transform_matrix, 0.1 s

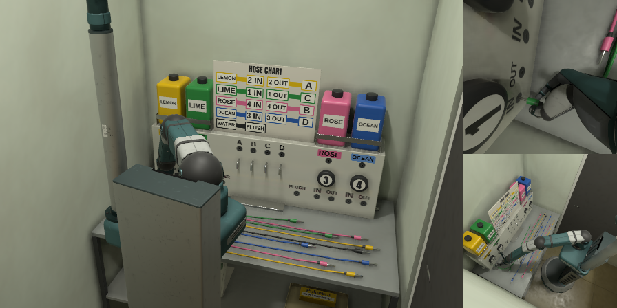R 605 534 69, 47 82 -33, 8 -41 -91, 8, tips 16 31 124, 15 63 125, 7 44 74. Base. Camera -812 -524 1072, 80 40 -45, 45 -89 1
matrix: 0.880 0.076 0.469 0.605 -0.403 -0.406 0.821 0.534 0.252 -0.911 -0.327 0.069; gripper: 0.008; thumb: 0.016 0.031 0.124; index: 0.015 0.063 0.125; middle: 0.007 0.044 0.074
base: 0.000 0.000 0.000

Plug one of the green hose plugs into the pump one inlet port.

matrix: 0.879 0.076 0.470 0.604 -0.403 -0.406 0.820 0.537 0.254 -0.910 -0.327 0.066; gripper: 0.003; thumb: 0.015 0.034 0.124; index: 0.015 0.058 0.125; middle: 0.006 0.044 0.074
